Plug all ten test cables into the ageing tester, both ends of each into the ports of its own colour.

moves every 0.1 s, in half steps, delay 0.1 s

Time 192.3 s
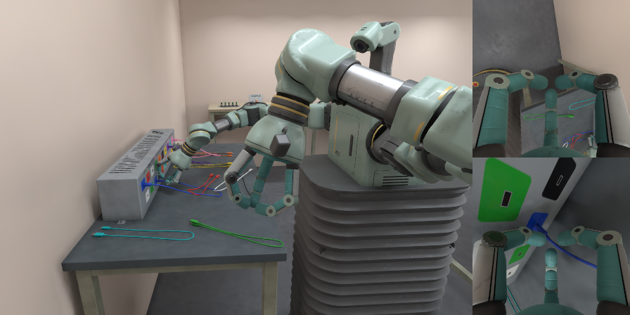C518 R429612524437578497578563505019t500483633i516509633m485509633e522554568 L509558353465593486415462464013t500514632i512493632m488493633e580528320

R525436505500504500500
R534422509500510500500
R545422516500522500500t500502499i498498499m503498499
R556434525500532498500t500508495i490494493m510494493
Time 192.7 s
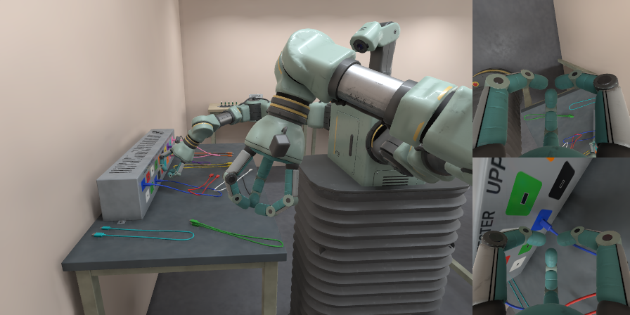C518 R434602525437578499578563502018t500483633i515509633m485509633e524546572 L509558353465593486415462464013t500514632i512493632m488493633e580528320

R563454534499542496500t500503499i496498498m504498498
R568472539499546496500t500508496i490494493m510494493
R571488543499548496500t500497503i504502504m497502504
R571498545500546498500m496502504
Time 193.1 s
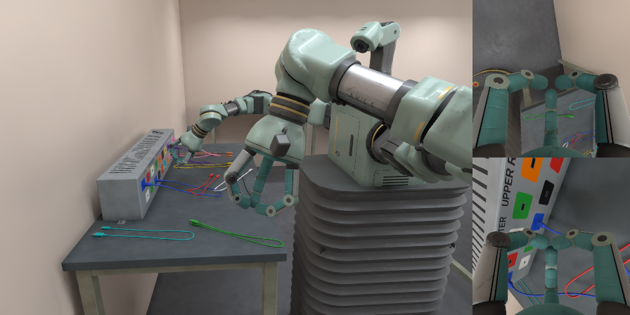C518 R443594530439579512577562486005t500489630i508505629m491505629e527542574 L509558353465593486415462464013t500514632i512493632m488493633e580528320

R571506547500546498500e514484512
R569508547500546498500
R569510547498546498500
R569510547497548496500
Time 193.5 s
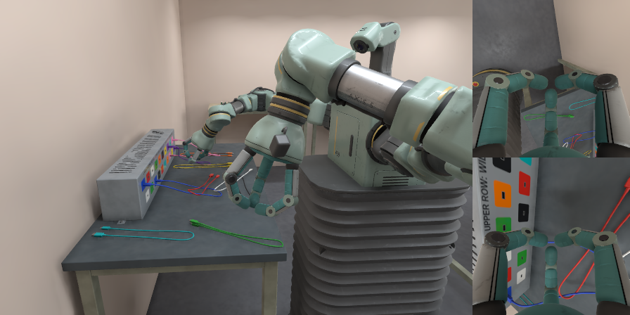C518 R456595539446579529570561463012t500486633i512507632m488507633e530539578 L509558353465593486415462464013t500514632i512493632m488493633e580528320

R569512549497548496500
R569512547499548496500
R569512547500546498500e511480507
R569510547498546498500e513480508
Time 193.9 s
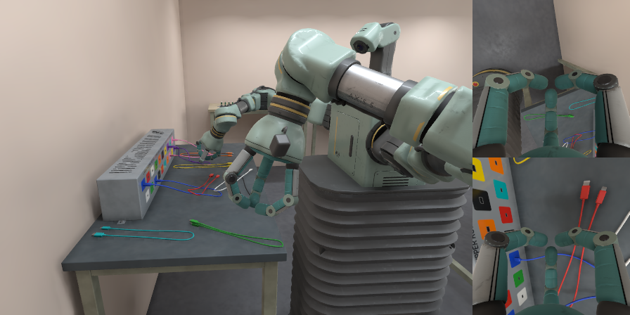C518 R467597546456581540560559446013t500486633i513507633m488507633e532538580 L509558353465593486415462464013t500514632i512493632m488493633e580528320

R569510547498546498500
R569510547498546498500
R569512549498546498500
R569512549498546498500
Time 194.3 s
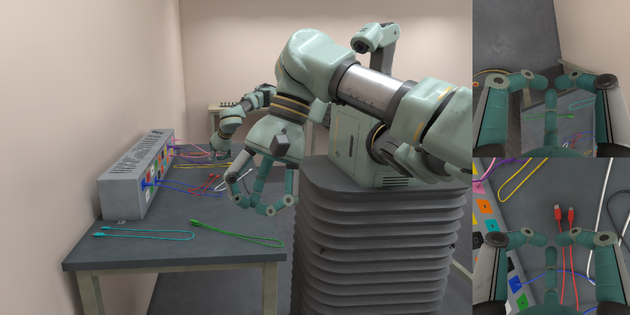C518 R480600555471581550541558430013t500486633i513507633m488507633e537536583 L509558353465593486415462464013t500514632i512493632m488493633e580528320

R569510549498548498500
R569510549498548498500
R567510549498546498500
R567512549498546498500e532498524
